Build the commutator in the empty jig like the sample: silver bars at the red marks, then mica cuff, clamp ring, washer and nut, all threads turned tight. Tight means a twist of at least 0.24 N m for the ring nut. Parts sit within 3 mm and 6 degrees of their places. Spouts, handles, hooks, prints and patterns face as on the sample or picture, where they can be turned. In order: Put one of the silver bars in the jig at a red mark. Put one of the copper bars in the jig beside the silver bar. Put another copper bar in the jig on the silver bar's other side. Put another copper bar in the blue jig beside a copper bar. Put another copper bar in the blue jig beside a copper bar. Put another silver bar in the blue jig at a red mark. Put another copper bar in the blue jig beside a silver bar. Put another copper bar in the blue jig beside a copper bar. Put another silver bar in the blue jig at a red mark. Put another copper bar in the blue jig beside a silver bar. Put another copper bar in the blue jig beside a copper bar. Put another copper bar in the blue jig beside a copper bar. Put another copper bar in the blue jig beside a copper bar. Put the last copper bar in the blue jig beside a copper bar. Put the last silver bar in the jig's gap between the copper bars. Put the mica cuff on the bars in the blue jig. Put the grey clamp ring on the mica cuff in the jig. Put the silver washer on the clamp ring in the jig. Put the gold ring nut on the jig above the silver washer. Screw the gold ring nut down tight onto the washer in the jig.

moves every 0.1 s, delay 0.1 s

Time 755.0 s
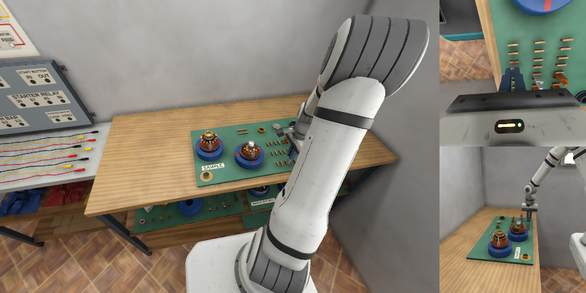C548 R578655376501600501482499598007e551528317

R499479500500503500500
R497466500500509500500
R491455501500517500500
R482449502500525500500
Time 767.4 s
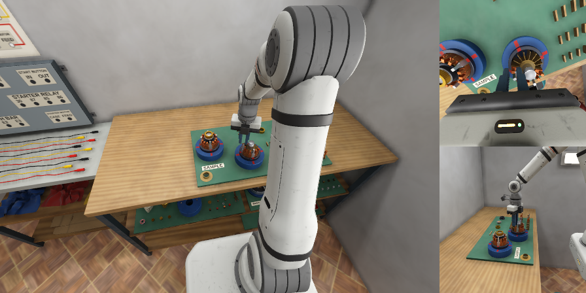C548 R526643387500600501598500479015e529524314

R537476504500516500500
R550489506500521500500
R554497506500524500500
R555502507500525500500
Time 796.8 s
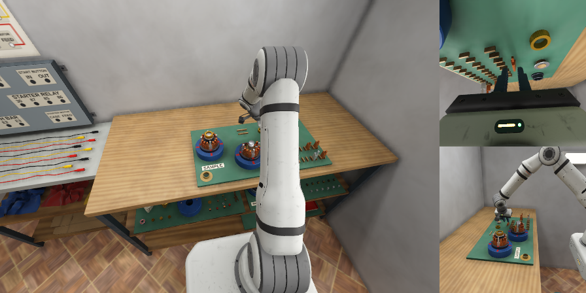C548 R567657416560580503496499600020e531546345

R499501500500499499500
hold
R500500500
R500501500
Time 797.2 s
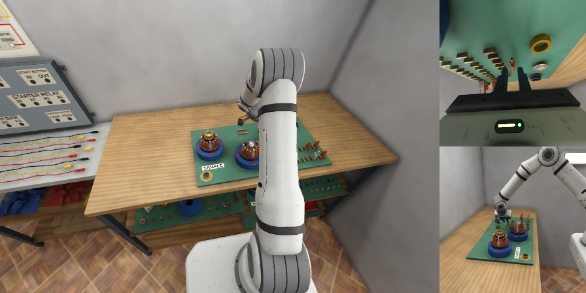C548 R566657416562579504493500600020e530547346

R501507499
R502515499
R506518500
R510517501
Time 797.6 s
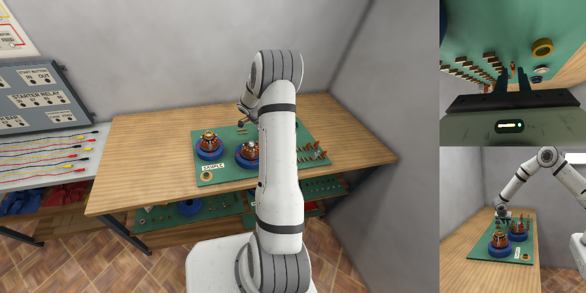C548 R567661416562579504493500600020e531548347

R510512501
R507508500
R503504500
R502502500
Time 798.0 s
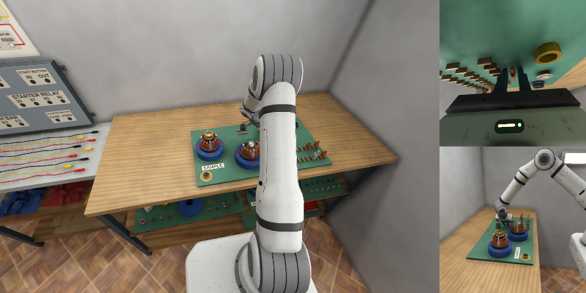C548 R570666416561579504493500600020e532552350

hold
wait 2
R500500500501500500480
hold
R500500499500500500500
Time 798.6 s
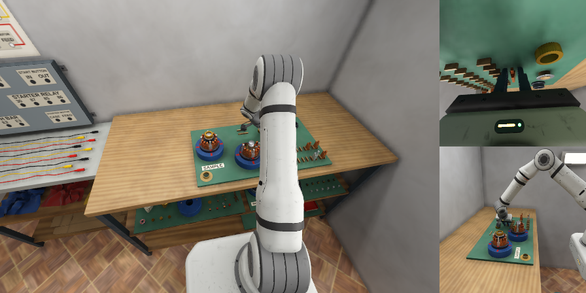C548 R571666417561579504493500600020e533552350

hold
hold
hold
hold
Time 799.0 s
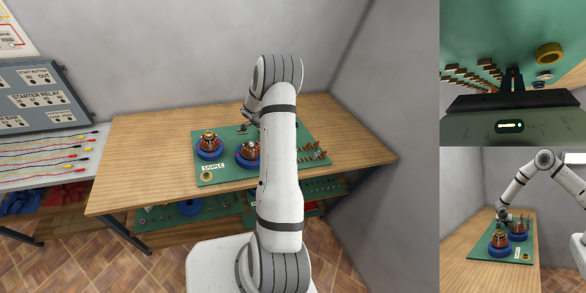C548 R571666416561579504493500600005e533552350

hold
R500498500500500503500
R501496500499500507500
R502493500499500514500
R502491500498500521500
R504488499498500527500
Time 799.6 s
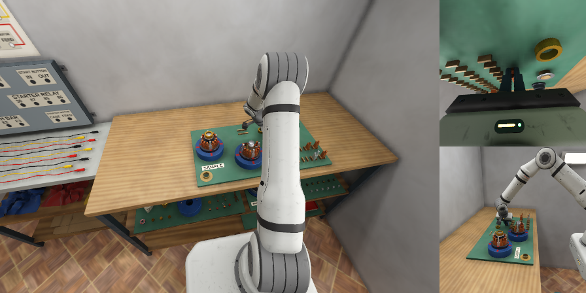C548 R571665416554584504493500600005e535550348

R505486500498500530500
R506487501498500532500
R507489502498500532500
R508491501498500533500
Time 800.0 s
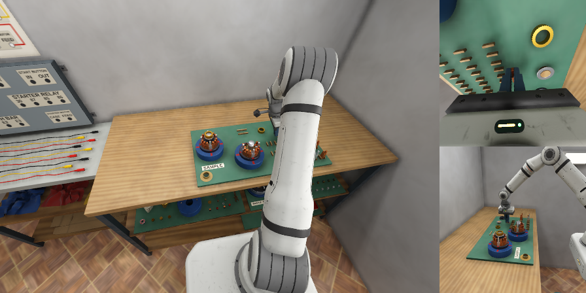C548 R573660416517599501493500600005e547546343

R509492501498500533500
R510493501498500533500
R511494502498500532500
R512495502498500532500
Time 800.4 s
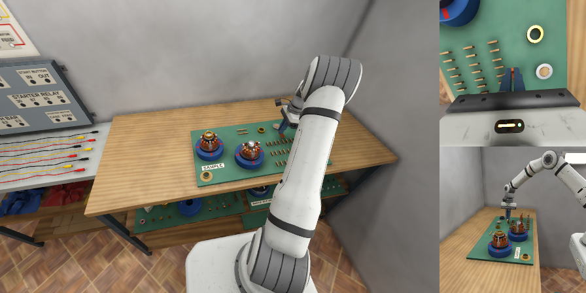C548 R577657417472596498493500600005e562552344

R512497501498499531500
R511499500498499529500
R510500500498500525500
R507500500498500518500
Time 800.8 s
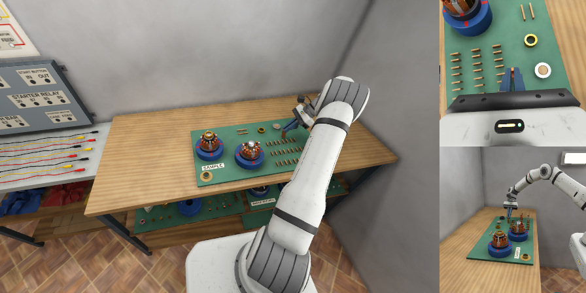C548 R582655417435576496493499600005e577569349

R504500500499500512500
hold
R501500500
hold
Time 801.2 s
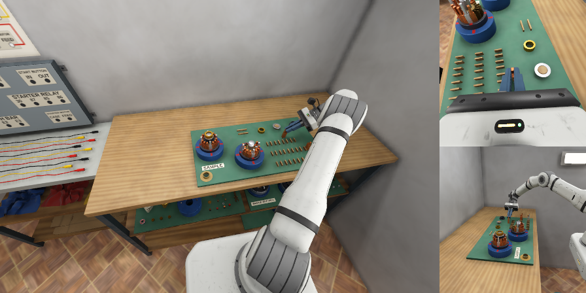C548 R584656417421562495493499600005e583579350

hold
hold
R499500499500500498500
R499501499500500496500
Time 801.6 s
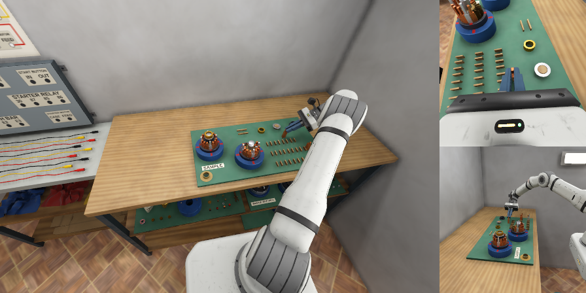C548 R584656417422562495493499600005e583579351

R500501500
R500502500
R500503500
hold
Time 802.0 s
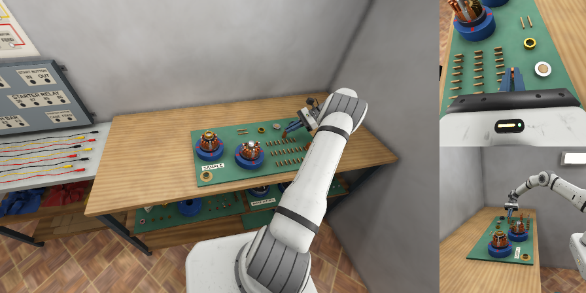C548 R584656417424564495493500600005e582578350

R500499500
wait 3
R500500500
hold
R500500500500500500515
hold
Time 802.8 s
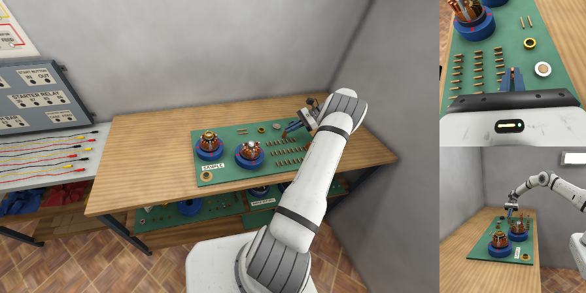C548 R584656417424565495493500600005e582578350

hold
hold
hold
hold
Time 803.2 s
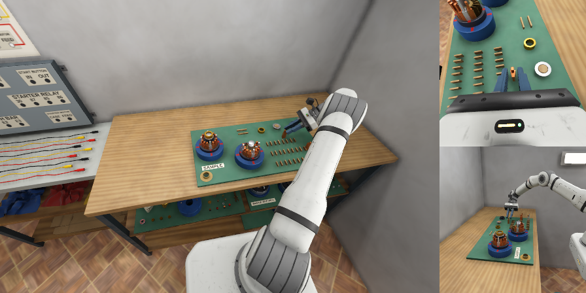C548 R584656417424565495493500600020e582578350

R501499500
R505496500
R509492500500502499500
R514487501499505497500
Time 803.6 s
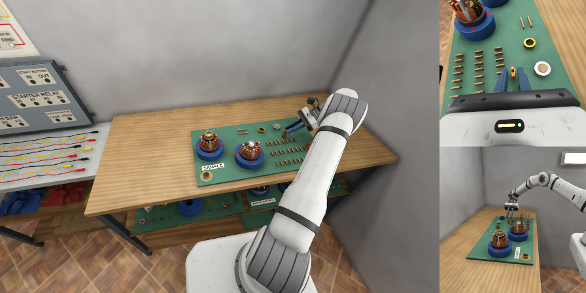C548 R585655417424565495493500600020e582578350

R513486502496509495500
R507491503493515492500
R501496502491521490500
R498497501490524488500
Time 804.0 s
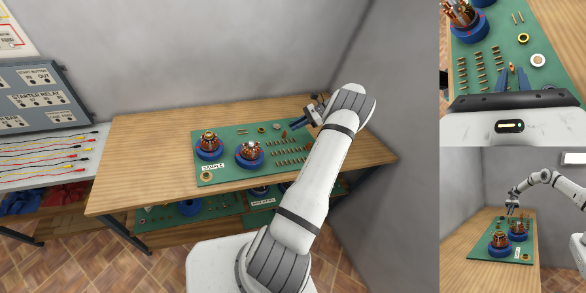C548 R589651418429571502510506599020e582573347

R497498501490524488500
R497498502489524488500
R497499502489525487500
R498498501489525487500
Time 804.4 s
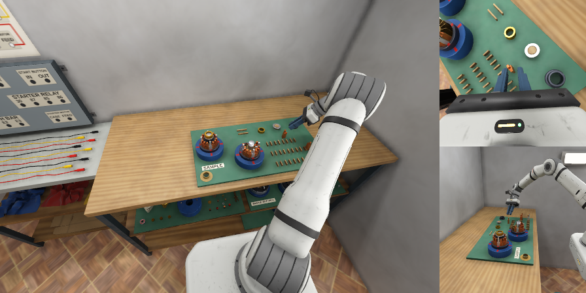C548 R588650419445582513544516588020e577560343

R498498500489524487500
R499498500489524488500
R498498500490525487500
R498498499490525487500
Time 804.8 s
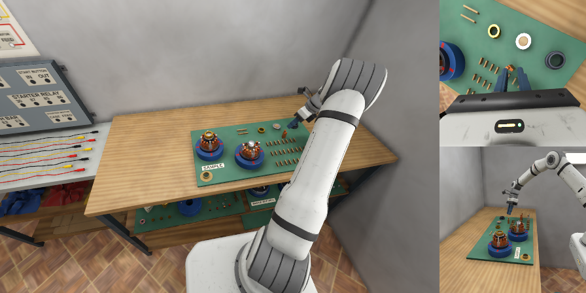C548 R587650419465592515574517565020e569551339

R497499498489525487500
R496502498489525488500
R493504499489525488500
R492505498490523489500
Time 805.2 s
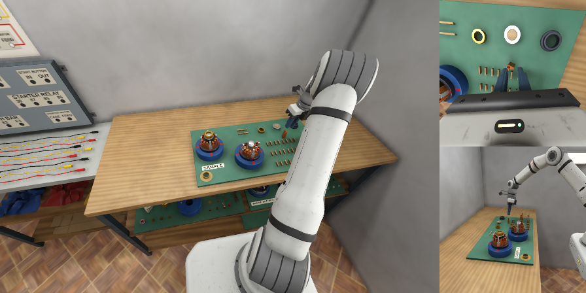C548 R586650419484598511592511537020e561546339

R492506498492519490500
R495505498494513493500
R496503499496508496500
hold
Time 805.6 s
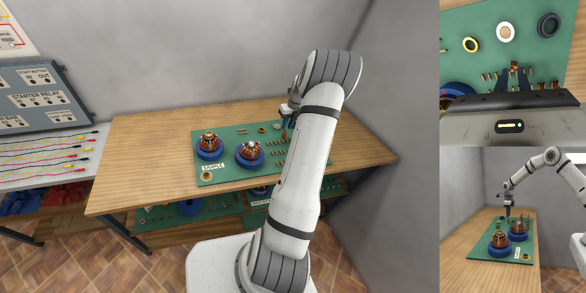C548 R583652418500600501600500509020e556546341

hold
hold
R500505501500500500495
R500510501
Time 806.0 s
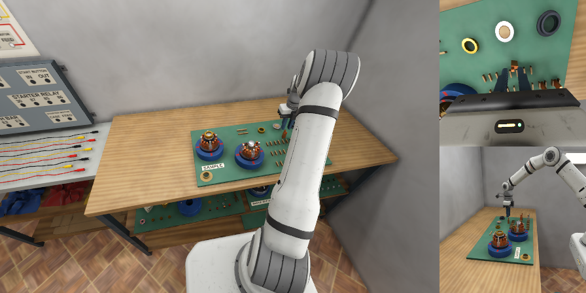C548 R583652418501600500600499507020e555547342

R500512501500500501500
R500510500
hold
hold
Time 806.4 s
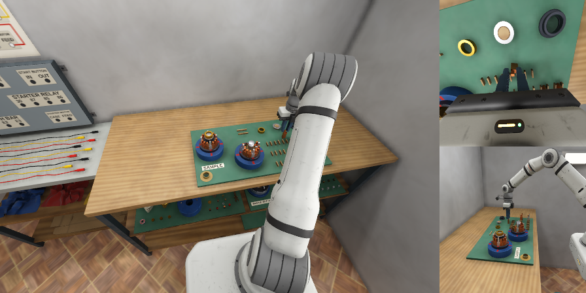C548 R583657419500600500600500507015e556549343

hold
hold
R500500500
R500500500500500500485
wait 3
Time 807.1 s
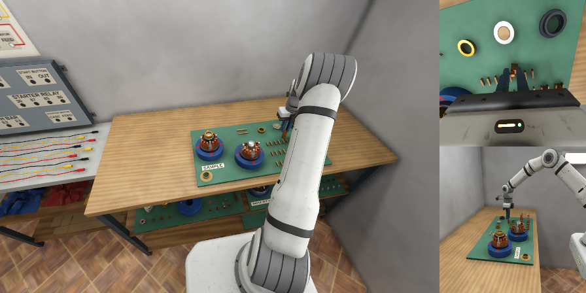C548 R583657419500600500600500507014e556549344

hold
hold
R500496500
R500491500
R499480499
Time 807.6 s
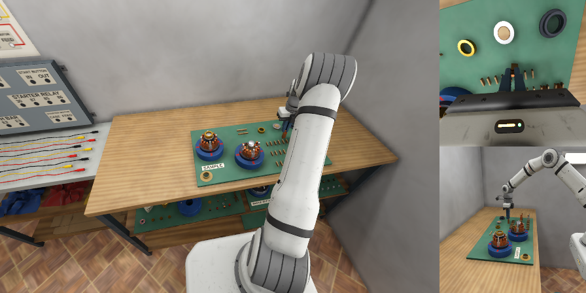C548 R583657419500600500600500507007e556549343

R497468498500501500500
R486465492500505500500
R467473483500511500500
R452483475500516500500
